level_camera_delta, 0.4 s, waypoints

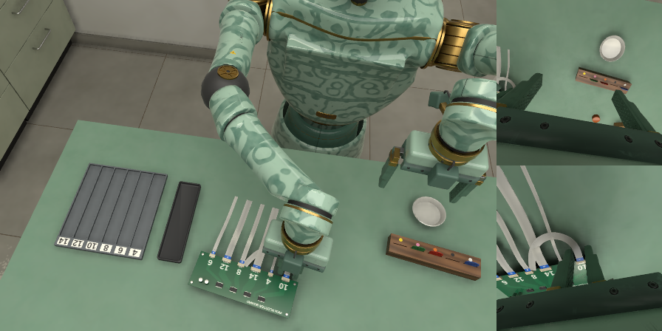R 87 758 230, -6 99 -14, 95 1 -33, 18. L 302 604 327, 0 100 0, 97 0 -24, 110. Camera 784, 1 85 52, 100 -1 0

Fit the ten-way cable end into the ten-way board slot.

R502480504499500501514 L500500500
